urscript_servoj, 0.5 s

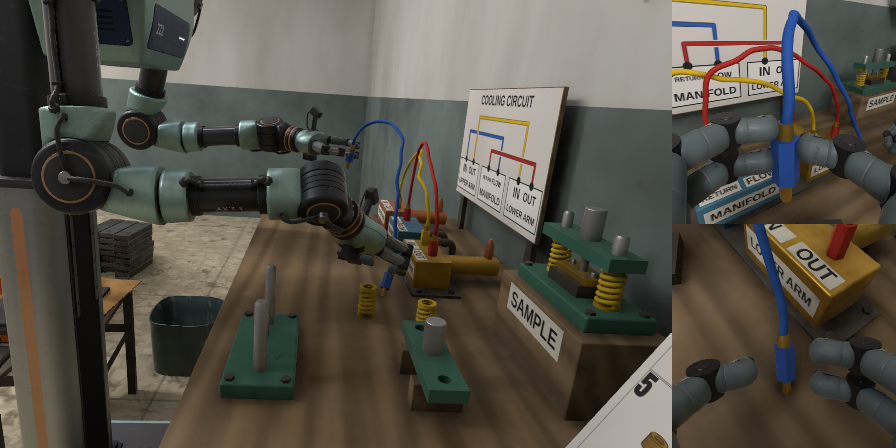R joints -4 7 98 46 -61 25, 520 -141 57, 52 56 -64, 80 -59 13, 31, tips 0 -25 130, 12 23 131, -12 23 131. L joints -23 10 120 80 -30 19, 486 143 219, 84 -54 -7, -55 -84 0, 11, tips 0 16 129, 12 -11 130, -12 -13 130. Torso joints 786. Base. Camera 367 -910 339, 8 96 -26, 100 -6 7
servoj([-0.0634, 0.1141, 1.7062, 0.7992, -1.0640, 0.4277]) # right
rq_move(193) # right
set_thumb([0.000, -0.025, 0.130]) # right
set_index([0.012, 0.023, 0.131]) # right
set_middle([-0.012, 0.023, 0.131]) # right
servoj([-0.4063, 0.1730, 2.0892, 1.3997, -0.5206, 0.3376]) # left
rq_move(234) # left
set_thumb([0.000, 0.016, 0.129]) # left
set_index([0.012, -0.011, 0.130]) # left
set_middle([-0.012, -0.013, 0.130]) # left
set_torso([0.786])
set_base([0.000, 0.000, 0.0000])

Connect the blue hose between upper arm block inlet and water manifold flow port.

servoj([0.0044, 0.0456, 1.5715, 0.7354, -1.0467, 0.3710]) # right
set_thumb([0.000, -0.024, 0.130]) # right
set_middle([-0.012, 0.024, 0.130]) # right
servoj([-0.4070, 0.1732, 2.0894, 1.4034, -0.5201, 0.3350]) # left
rq_move(255) # left
set_thumb([0.000, 0.007, 0.124]) # left
set_index([0.012, -0.004, 0.127]) # left
set_middle([-0.012, -0.006, 0.127]) # left
set_base([0.000, 0.000, -0.0001])
